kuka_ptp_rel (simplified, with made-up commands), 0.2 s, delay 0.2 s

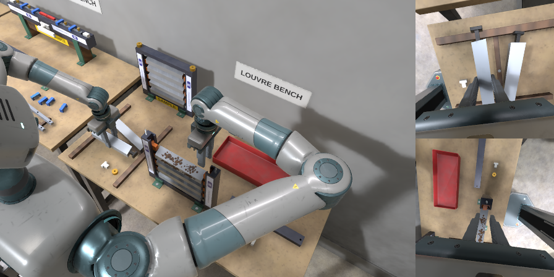R joints 98 39 -92 124 -83 89 -5, 488 -150 1074, 0 0 -100, -100 0 0, 30. L joints 86 56 -118 117 -108 63 -24, 483 322 833, 0 0 -100, 100 0 0, 35. Torso joints 775. Base. Camera 0 -437 1902, 54 31 -79, 53 -84 3

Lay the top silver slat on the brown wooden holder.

R: PTP_REL {A1 -0.73, A2 0.03, A3 -0.41, A4 0.12, A5 -0.96, A6 -0.41, A7 0.07}
L: PTP_REL {A1 -0.79, A2 -0.32, A3 -0.13, A4 -0.57, A5 -0.62, A6 -0.58, A7 0.13}
L: GRIP(25.0)
